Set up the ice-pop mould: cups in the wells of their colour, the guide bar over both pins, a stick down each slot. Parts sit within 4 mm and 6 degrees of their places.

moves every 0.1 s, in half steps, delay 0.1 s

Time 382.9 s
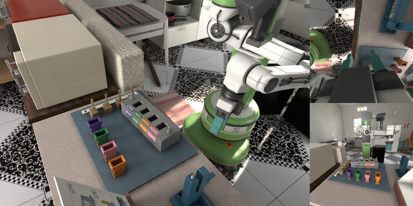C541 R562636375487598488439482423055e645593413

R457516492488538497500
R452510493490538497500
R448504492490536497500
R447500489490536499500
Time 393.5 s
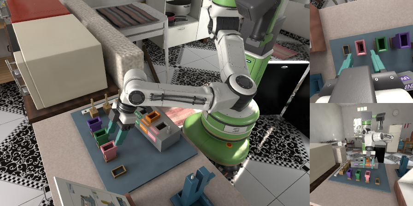C541 R470649372466591477445500583054e572602386

hold
hold
hold
R497508497
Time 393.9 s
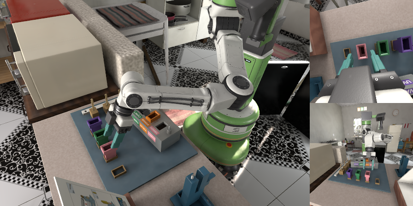C541 R468650369465591477445500583054e571602387

R493518494
R490528493
R489530495500500500496
R490528493e489508503
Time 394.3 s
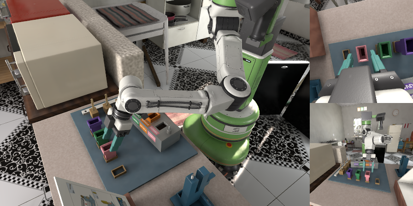C541 R466653368465591477445500583054e569604387

R491522493
R495512496
R498504501499500502496
hold
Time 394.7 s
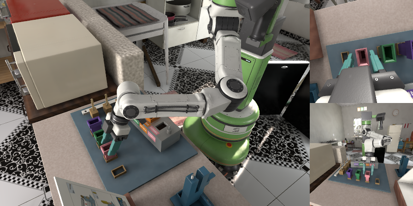C541 R464658367465591477445500583046e567606388

R500498500500500500496
R500498500
R500498500500500500496
hold
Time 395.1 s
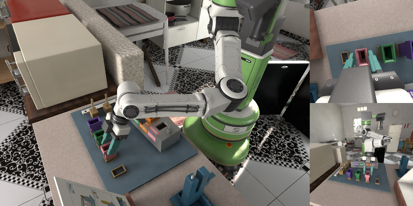C541 R464658367465591477445500583042e568606388

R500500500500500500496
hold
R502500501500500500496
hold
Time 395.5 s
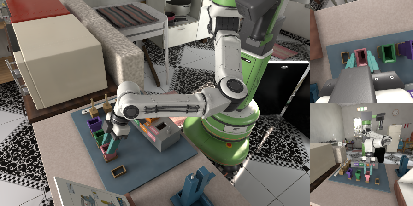C541 R464658367465591477445500583034e568606388

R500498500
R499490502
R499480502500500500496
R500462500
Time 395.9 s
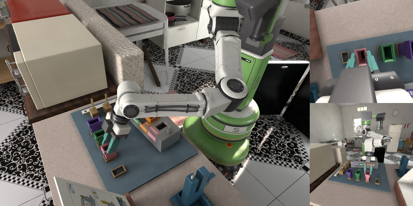C541 R465657367465591477445500583033e568606388

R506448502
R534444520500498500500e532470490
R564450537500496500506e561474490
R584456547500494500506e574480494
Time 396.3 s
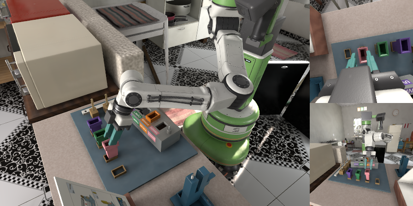C541 R467648369464590477444500583031e570601386

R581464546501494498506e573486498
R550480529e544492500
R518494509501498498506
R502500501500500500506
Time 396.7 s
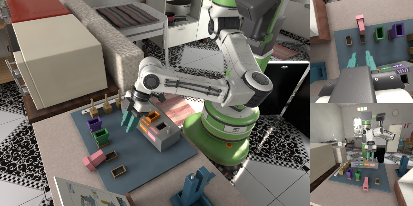C541 R482641377466591475441500581025e584598386

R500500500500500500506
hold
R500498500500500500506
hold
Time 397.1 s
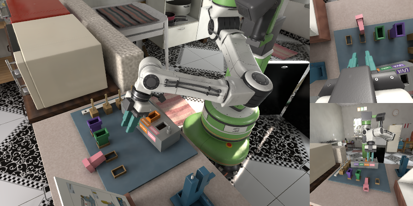C541 R482641377466591475441500581021e584598386

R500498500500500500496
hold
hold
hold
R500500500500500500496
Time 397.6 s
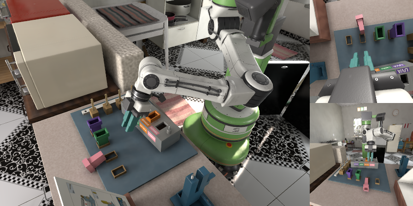C541 R482641377466591475441500581017e584598386

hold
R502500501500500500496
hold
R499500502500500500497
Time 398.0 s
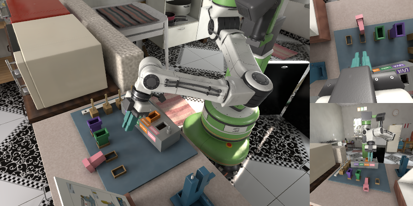C541 R482641377466591475441500581010e584598386

hold
R498500499500500500540
R493504494501498498540
R482510491503498497540
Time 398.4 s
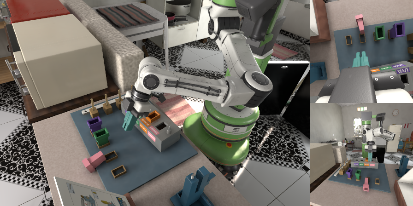C541 R482641377466591475441500581004e584598386

R462524481507498491540
R444536470510498488534
R432544462511496484500
R427546458511494484500e392498513
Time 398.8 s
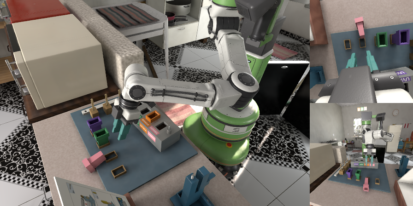C541 R473647372473594480440500580036e573599386

R426546460511494484500e390494521
R432542462510496486500
R450530471507498490500
R468520482504498495500
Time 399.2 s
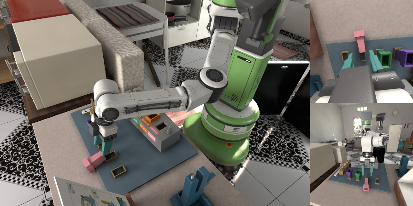C541 R460655365483598486437500578047e550598390

R484508491
hold
hold
hold
R501508498501500498500
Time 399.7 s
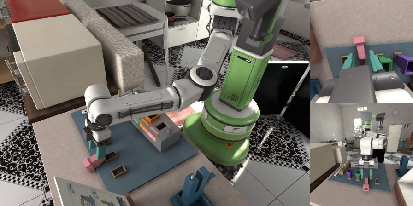C541 R455658362486598488437500577047e543599393

R499518498
R497530497502502499500
R497536497502502499500
R497536497
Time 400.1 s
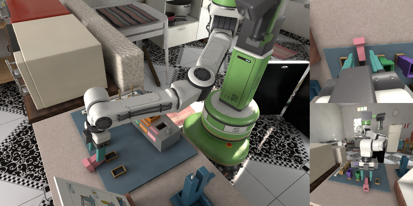C541 R455661362486598488437500578047e541600394

R495532496500500500496
R497526497
R498520499
R498510499
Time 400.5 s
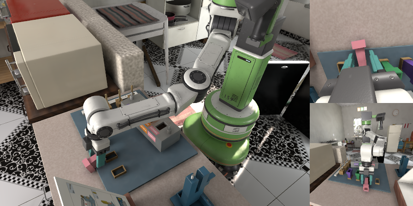C541 R454669361487599490437500578047e539604396

R498504499500500500496
hold
R502498501500500500496
hold
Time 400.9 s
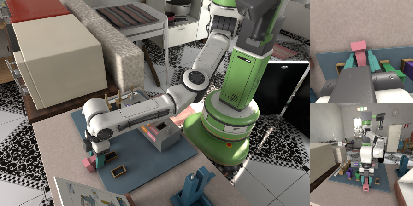C541 R454670361487599490437500578039e538604396

R500500500500500500496
R500500500
R500500500500500500496
hold
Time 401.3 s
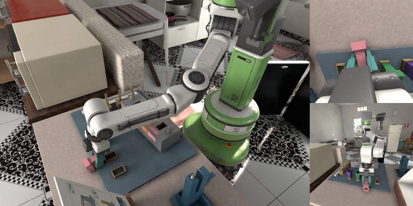C541 R454670361487599490437500578031e539605396

R500498500500500500496
hold
hold
R499498502
R499498502500500500496
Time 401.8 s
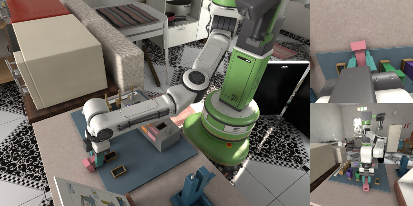C541 R454670361487599490437500578026e539604396

hold
R500498500
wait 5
R502484501
R504470501500502500500
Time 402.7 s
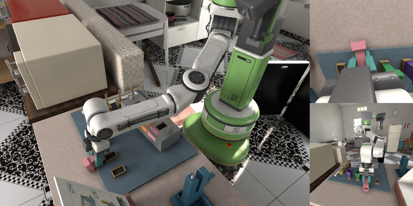C541 R454670361487599490437500578026e538604396

R512464503501512502500
R519472505501524504500
R525480507502532509500e550502479
R526488510502536509500e553506482
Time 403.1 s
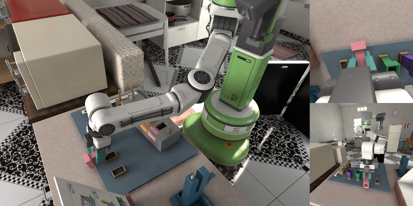C541 R455664361485599491442499581026e543603393

R528490510502538509500e550512485
R527494514502540509500e549514489
R527494514502538509500
R527496514502538509500
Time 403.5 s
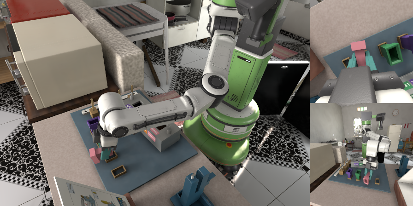C541 R461662363478597496465495594026e554605390

R529496516502538509500
R531496517502538509500
R529496521502538509500
R529498523502538509500
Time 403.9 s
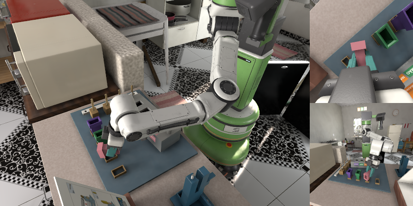C541 R467661367471596504493493600026e563609389

R528498525502538509500
R528500525502538509500e529514500
R526500524502538509500e529510500
R526502526502538509500
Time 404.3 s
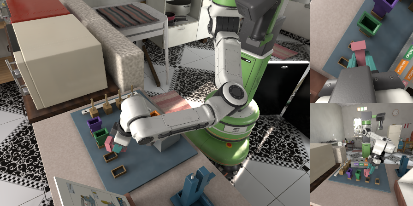C541 R473661372467593515525493597026e571612389

R524502526502538509500
R521502527502538509500
R521502529502538509500
R522504531502538509500
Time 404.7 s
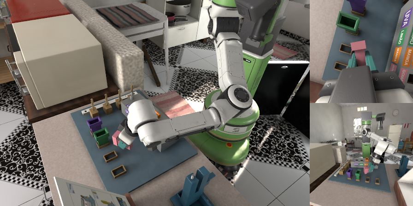C541 R478661377467591525551495586026e575616390

R520508531502538509500
R518514526502536507500e505508504
R512526518501526504500
R507536510499514502522
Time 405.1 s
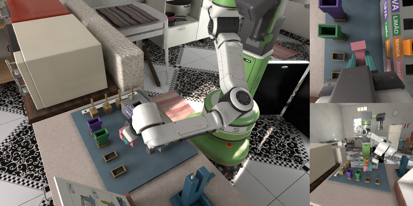C541 R483663383470589535572498569026e578619391

R504534507
R501522502
R500510500
hold
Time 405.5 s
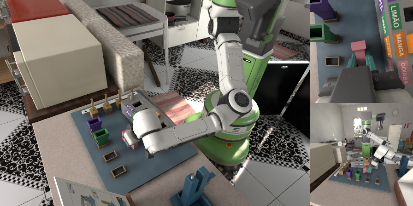C541 R484669385471588537577498564027e578622393

hold
hold
hold
hold
R499500502495500496504
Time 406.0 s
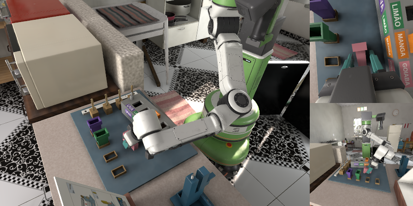C541 R484670385471589536576498565048e578622393

R497500503488500490500
R496498505480502484500
R496498507474502480500
R493498509471502477500
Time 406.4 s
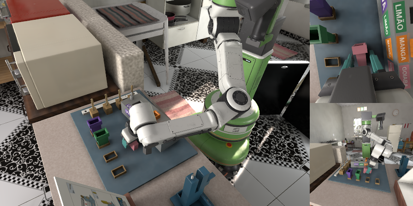C541 R483670385477593529577499564048e576619391

R493498509471500477500e462456487
R493498509471500477500e460452489
R496498507471502477500
R493498509472502475500
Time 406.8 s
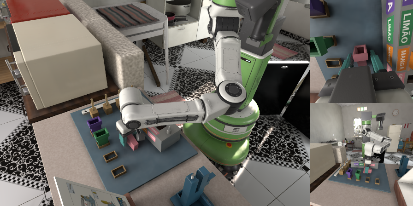C541 R482670387495600507577500564052e568610389

R493498509472500475500
R493498509471500477500
R496498507471502477500
R495498509471502477500
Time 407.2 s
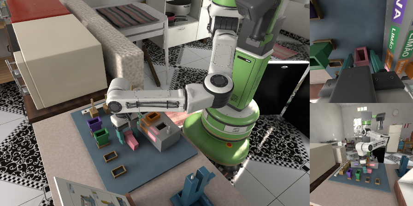C541 R481670389512598486577500564052e557603389

R493496509471502477500
R493496509471502477500
R494496507471500477496
R496498507476500481500
